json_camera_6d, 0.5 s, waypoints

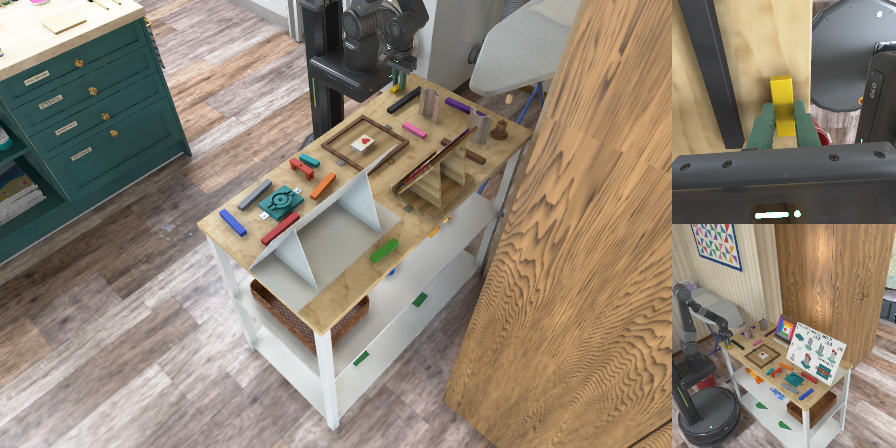R 229 -512 1802, 3 63 78, -73 -51 45, 21. Base. Camera 1949, -4 -63 -78
{"arm": {"position": [0.229, -0.512, 1.802], "rotation": [-0.678, 0.587, -0.443, -0.735, -0.512, 0.446], "gripper": 0.021}, "base": [0.000, 0.000, 0.000]}

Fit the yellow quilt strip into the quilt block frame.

{"arm": {"position": [0.218, -0.517, 1.751], "rotation": [-0.678, 0.586, -0.444, -0.735, -0.511, 0.447], "gripper": 0.016}, "base": [0.000, 0.000, 0.000]}
